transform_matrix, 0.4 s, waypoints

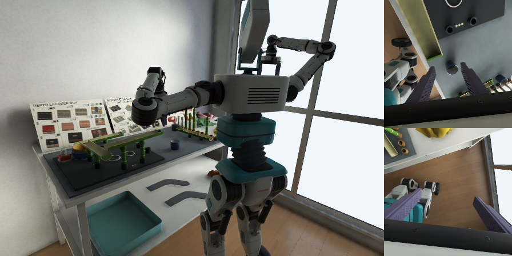R 300 -322 1225, 0 0 -100, 0 -100 0, 128. L 253 393 1021, 28 -16 -95, 93 28 23, 62. Base. Camera -771 600 1285, 90 -34 -28, -34 -94 3
right matrix: 1.000 -0.002 0.002 0.300 -0.002 -1.000 -0.001 -0.322 0.002 0.001 -1.000 1.225; gripper: 0.128
left matrix: -0.230 0.933 0.278 0.253 0.947 0.280 -0.156 0.393 -0.224 0.227 -0.948 1.021; gripper: 0.062
base: 0.000 0.000 0.000

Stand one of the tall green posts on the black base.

right matrix: 1.000 -0.002 0.001 0.300 -0.002 -1.000 0.000 -0.323 0.001 0.000 -1.000 1.225
left matrix: -0.129 0.973 0.192 0.332 0.969 0.165 -0.183 0.264 -0.210 0.162 -0.964 1.025
